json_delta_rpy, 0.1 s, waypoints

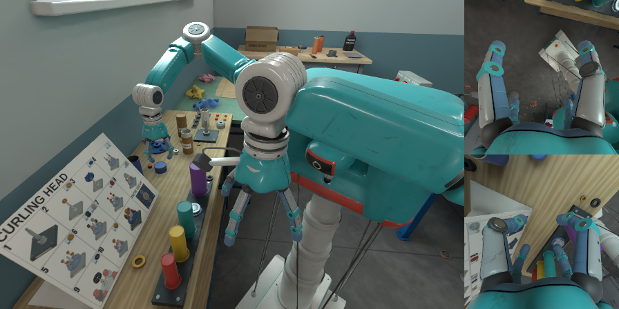R 284 -525 177, 0 2 -100, -28 96 2, 63, tips 0 -38 124, 39 0 123, 0 39 124, -39 0 123. L 417 -23 356, 0 0 -100, -1 -100 0, 126, tips 0 73 123, 73 0 123, 0 -73 123, -73 0 123. Base. Camera 661 117 663, -64 -52 -57, -64 77 2

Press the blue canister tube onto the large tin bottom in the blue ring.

{"right": {"position": {"x": 1.3, "y": -30.4, "z": -1.5}, "rotation": {"roll": -0.1, "pitch": 0.1, "yaw": -3.5}, "thumb": {"thumb_x": 0.0, "thumb_y": -0.1, "thumb_z": 0.0}, "index": {"index_x": 0.3, "index_y": 0.0, "index_z": 0.0}, "middle": {"middle_x": 0.0, "middle_y": 0.3, "middle_z": 0.0}, "ring": {"ring_x": -0.3, "ring_y": 0.0, "ring_z": 0.0}}, "left": {"position": {"x": 0.1, "y": -0.1, "z": 0.0}, "rotation": {"roll": 0.0, "pitch": 0.0, "yaw": 0.3}}}
